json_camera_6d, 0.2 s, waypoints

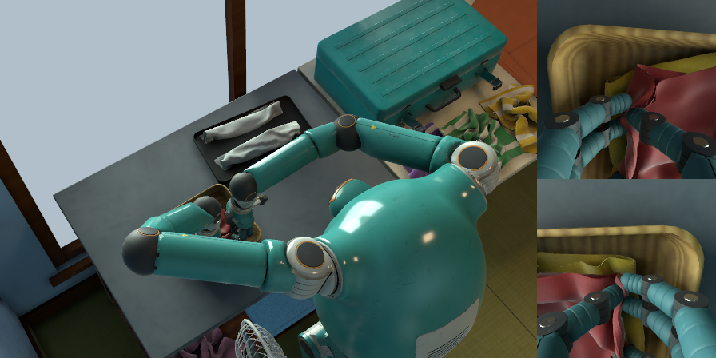R -87 148 1833, -12 55 83, 60 70 -38, 0, tips 0 -11 145, 12 3 146, -12 3 146. L -162 192 1803, -6 49 87, -60 -71 36, 0, tips 0 9 145, 12 -4 146, -12 -4 146. Base. Camera 2466, 2 -52 -85
{"right": {"position": [-0.087, 0.148, 1.833], "rotation": [0.790, -0.455, 0.411, 0.602, 0.703, -0.379], "gripper": 0.000, "thumb": [0.000, -0.011, 0.145], "index": [0.012, 0.003, 0.146], "middle": [-0.012, 0.003, 0.146]}, "left": {"position": [-0.162, 0.192, 1.803], "rotation": [-0.798, 0.502, -0.335, -0.600, -0.713, 0.363], "gripper": 0.000, "thumb": [0.000, 0.009, 0.145], "index": [0.012, -0.004, 0.146], "middle": [-0.012, -0.004, 0.146]}, "base": [0.000, 0.000, 0.000]}

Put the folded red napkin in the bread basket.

{"right": {"position": [-0.087, 0.148, 1.833], "rotation": [0.791, -0.455, 0.409, 0.602, 0.700, -0.385], "gripper": 0.000, "thumb": [0.000, 0.005, 0.136], "index": [0.012, -0.007, 0.140], "middle": [-0.012, -0.008, 0.139]}, "left": {"position": [-0.162, 0.192, 1.803], "rotation": [-0.798, 0.503, -0.333, -0.601, -0.707, 0.373], "gripper": 0.000, "thumb": [0.000, -0.007, 0.135], "index": [0.012, 0.007, 0.139], "middle": [-0.012, 0.007, 0.139]}, "base": [0.000, 0.000, 0.000]}
